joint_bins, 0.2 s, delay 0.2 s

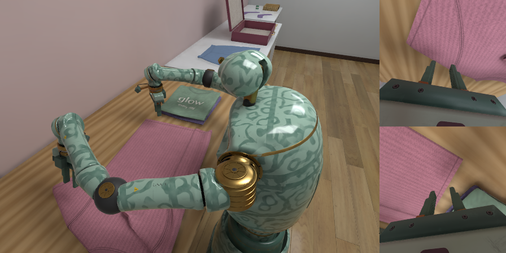R joints 95 38 -68 87 130 -133 54, 587 -225 83, -2 0 -100, 67 -74 -2, 34. L joints 97 27 -67 64 115 -144 -9, 662 291 90, 3 30 -95, -100 9 0, 35. Torso joints 188. Base. Camera 103 625 725, 27 -75 -61, -94 -35 2

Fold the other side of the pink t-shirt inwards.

122 115 135 105 111 132 105 80 126 113 129 102 81 168 68 80 128 128 128 128
